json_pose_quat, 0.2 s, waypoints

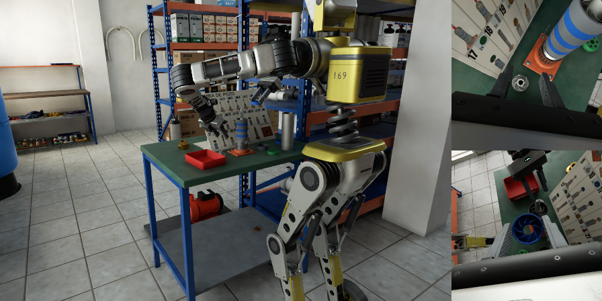R 411 28 250, 5 70 -71, 100 -8 0, 52. L 469 186 94, 20 -60 -78, -95 -32 0, 46. Base. Camera -651 853 426, 81 -50 -30, -53 -85 -2
{"right": {"position": [0.411, 0.028, 0.250], "rotation": [0.259, -0.679, -0.628, -0.279], "gripper": 0.052}, "left": {"position": [0.469, 0.186, 0.094], "rotation": [0.196, 0.766, -0.549, 0.272], "gripper": 0.046}, "base": [0.000, 0.000, 0.000]}

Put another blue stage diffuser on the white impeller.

{"right": {"position": [0.435, 0.068, 0.249], "rotation": [0.249, -0.701, -0.603, -0.288], "gripper": 0.048}, "left": {"position": [0.472, 0.192, 0.069], "rotation": [0.195, 0.761, -0.556, 0.271]}}
